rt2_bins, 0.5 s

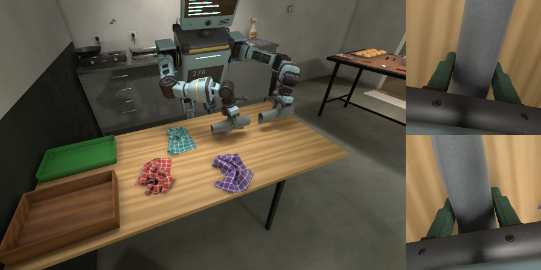R 581 -32 100, 1 21 -98, 100 -1 1, 49. L 585 252 96, -1 -21 -98, -100 0 1, 49. Base. Camera 1370 -480 681, -76 26 -59, 35 94 -4

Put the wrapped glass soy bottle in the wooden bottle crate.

0 128 99 174 128 128 128 164 128 113 170 128 128 128 164 128 128 128
